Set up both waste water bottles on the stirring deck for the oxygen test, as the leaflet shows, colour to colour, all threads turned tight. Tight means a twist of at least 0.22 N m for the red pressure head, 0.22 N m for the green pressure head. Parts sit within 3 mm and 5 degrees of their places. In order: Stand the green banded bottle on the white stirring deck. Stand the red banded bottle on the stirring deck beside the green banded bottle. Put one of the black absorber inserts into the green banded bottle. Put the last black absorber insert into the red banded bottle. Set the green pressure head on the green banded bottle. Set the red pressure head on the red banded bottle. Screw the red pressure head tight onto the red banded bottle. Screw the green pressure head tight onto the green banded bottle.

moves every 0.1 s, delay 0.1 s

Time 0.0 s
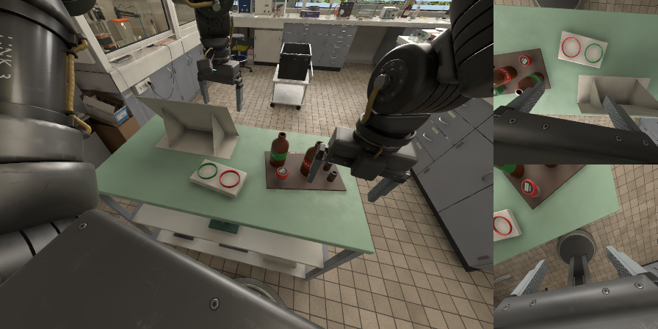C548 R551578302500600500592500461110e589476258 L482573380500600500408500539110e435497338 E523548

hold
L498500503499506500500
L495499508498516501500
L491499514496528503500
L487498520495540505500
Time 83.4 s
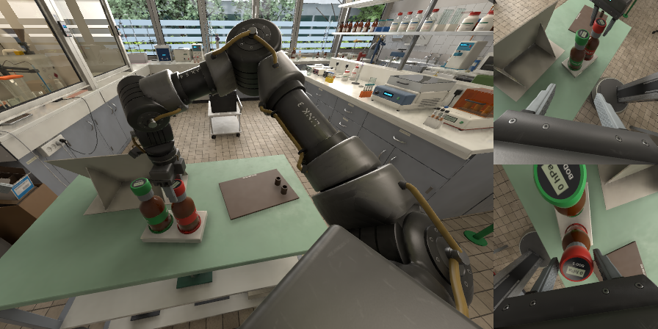C539 R446603343500600500473500596064e505512348 L371573311553577536556500417073e368519225 E461538

R501499499501446500500
R500500500501445500500
R500500500500445500500e498489490
R500500500500446500500
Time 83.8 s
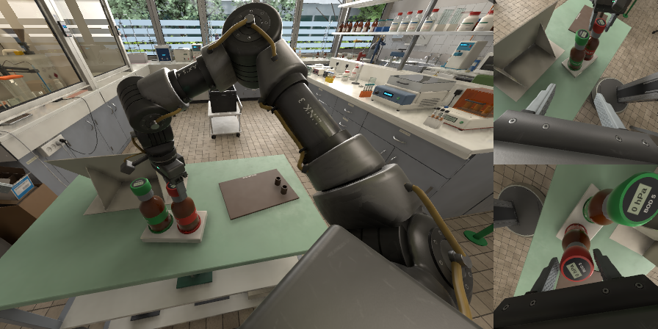C539 R446603343500600500413500549064e505508345 L371573311553577536556500417073e368519225 E461538

R500499500500445500500e500496497
R500499500500446500500
R500500500500446500500e500501501
R500500500500446500500
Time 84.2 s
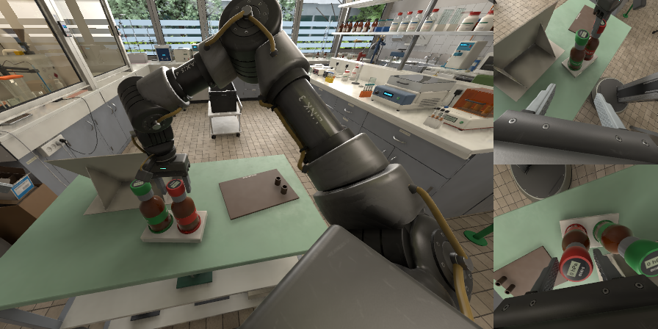C539 R446602343500600500402500480064e504506343 L371573311552577536556500417073e368519225 E461538

R500500500500446500500e501501502
R500500500500446500500
R501500500500445500500e501502502
R501500500500446500500
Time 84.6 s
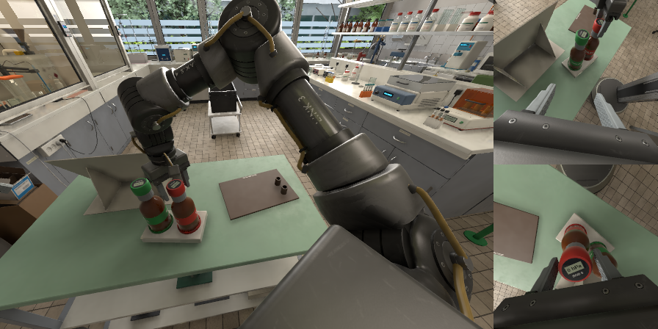C539 R446603343500600500455500411064e504506344 L371574311553577536556500417073e368519225 E461538

R500500500500446500500e501501501
R500500500500446501500
R500500500500445501500e501502502
R500500500500445500500
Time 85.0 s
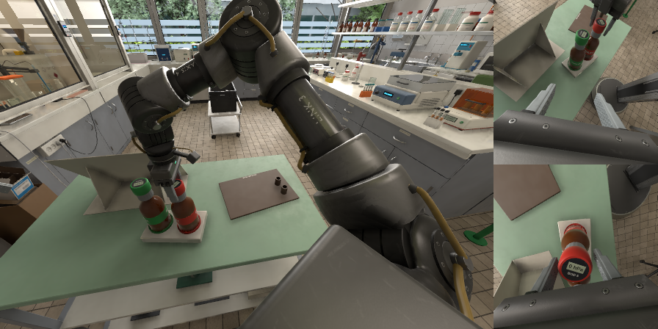C539 R446602343500600500532500405064e505506344 L371573311553577536556500417073e368519225 E461538

R500500500500446500500e499500500
R500499499501446500500e500499500
R501500500500445500500e500501501
R500500500500445500500e500500499
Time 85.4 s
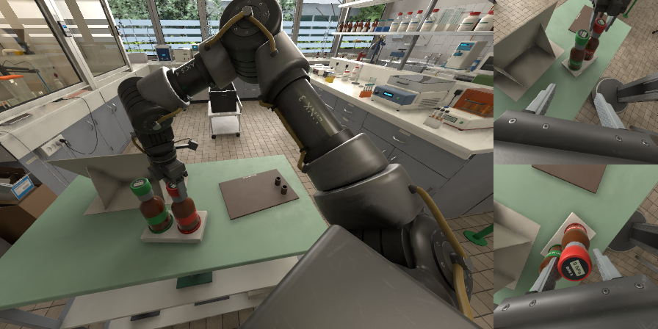C539 R446603343500600500590500457064e505506344 L371574311553577536556500417073e368519225 E461538

R500500500500445500500
R500500500500449500500
R500499500500468500500
R501499500500488500500
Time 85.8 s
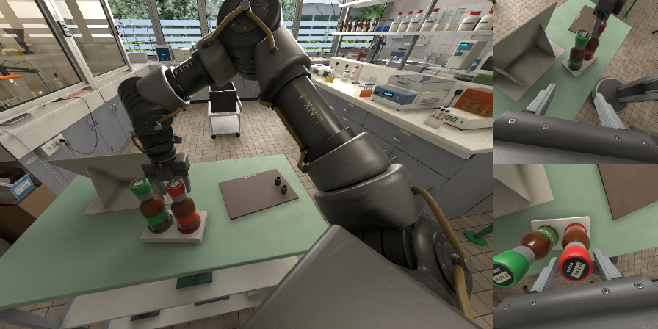C539 R446602344500600500598500520064e504505342 L371573311553577536556500417073e368518225 E461538

hold
R500500500500500500473
hold
hold
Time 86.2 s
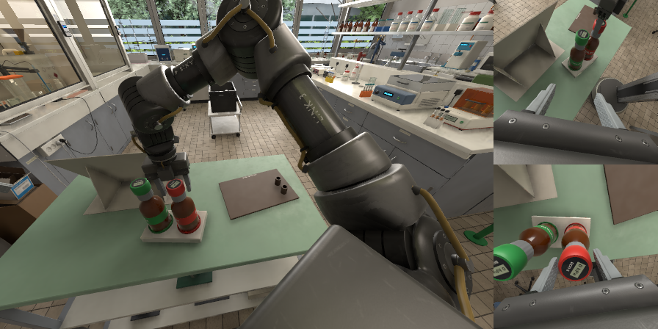C539 R446602343500600500597500525058e504504341 L371573311552577536556500417073e368518225 E461538

hold
hold
hold
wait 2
R500501500500522500500
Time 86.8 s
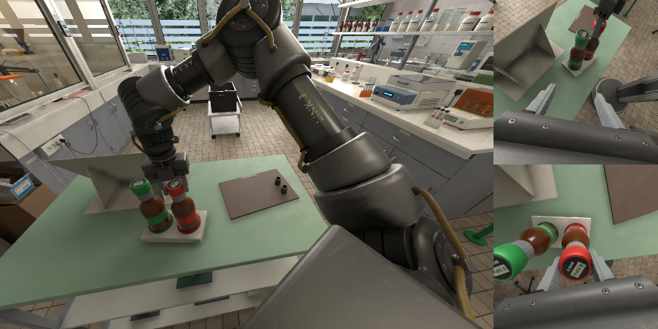C539 R446602343500600500597500525051e504504341 L371573311552577536556500417073e368518225 E461538

R500502500500545500500
R501502500500554500500
R501502500500555500500
R501502500500555500500
